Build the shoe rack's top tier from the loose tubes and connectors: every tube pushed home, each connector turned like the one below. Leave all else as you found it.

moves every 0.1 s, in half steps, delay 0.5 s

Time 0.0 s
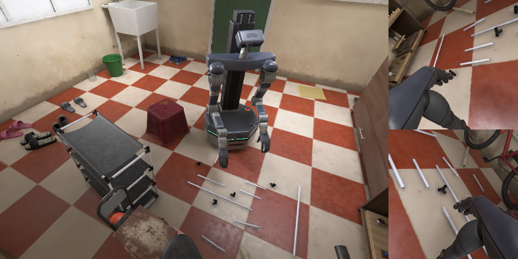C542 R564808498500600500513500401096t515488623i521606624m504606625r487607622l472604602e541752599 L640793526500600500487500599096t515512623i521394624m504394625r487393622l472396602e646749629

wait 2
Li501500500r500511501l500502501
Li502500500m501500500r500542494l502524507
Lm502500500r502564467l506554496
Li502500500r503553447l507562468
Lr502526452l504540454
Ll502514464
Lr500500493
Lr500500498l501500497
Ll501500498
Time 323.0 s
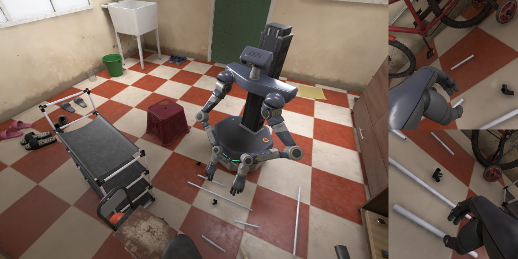C542 R540836476499600497457497410028t515525624i524569625m506568625r490540566l479539560e519748564 L572792423499600497543503590028t515475624i524432625m506432625r490460566l479461560e662733457

R498502501
hold
hold
Rt500506500i500495500m500495500
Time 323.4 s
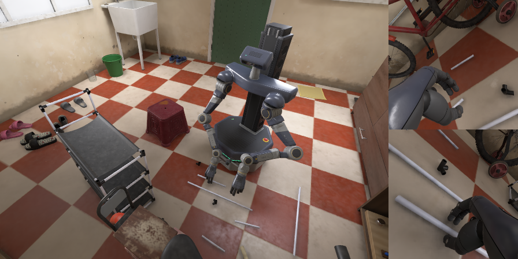C542 R540844476499600497457497410028t515525624i524569625m506568625r490540566l479539560e524750561 L572792423499600497543503590028t515475624i524432625m506432625r490460566l479461560e662733457

hold
Ri500495500m500495500
Rt501507500i500495500m500495500
R498502501t501507499i500495500m500495500
Rt501508499i500495500m500495500
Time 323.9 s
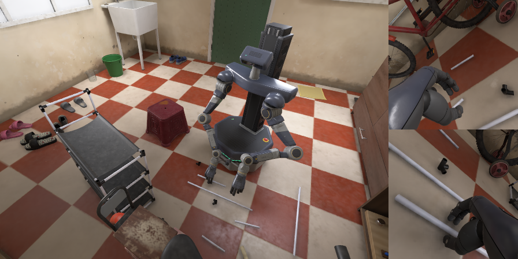C542 R540845476499600498458498409029t515525624i524569625m506568625r490540566l479539560e523749559 L572792423499600497543503590028t515475624i524432625m506432625r490460566l479461560e662733457

Rt500509499i500494500m500495500
R498500501i500494500m500495500
Rt500507500i500494500m500495500
Rt500503499i500498499m500499499
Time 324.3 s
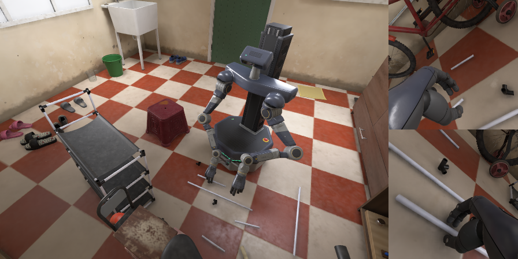C542 R540845476499600498458498409021t514526625i524562626m506562625r490540566l479539560e523749560 L572792423499600497543503590028t515475624i524432625m506432625r490460566l479461560e662733457

R500502500t501507497i499497498m500498498r500500499l500500499
Rt501512496i498496498m500496497r500500497l500500497
hold
Rr500500497
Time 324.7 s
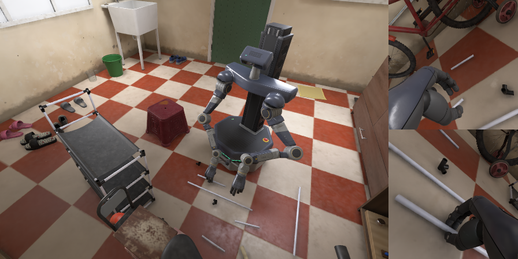C542 R540845476499600498458498409010t515532625i524557626m506557626r490540566l479539560e523749560 L572792423499600497543503590028t515475624i524432625m506432625r490460566l479461560e662733457

Ri499495498r500500497l501501498
Rl501501498
Rr500500497l501501498
R498502501r500500497l500500498
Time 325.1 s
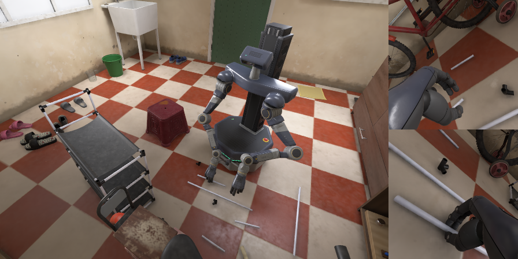C542 R540845476499600498458497409008t515533624i524555625m507556625r490540564l479539558e523749560 L572792423499600497543503590028t515475624i524432625m506432625r490460566l479461560e662733457

hold
Rr500501497l500500498
hold
hold
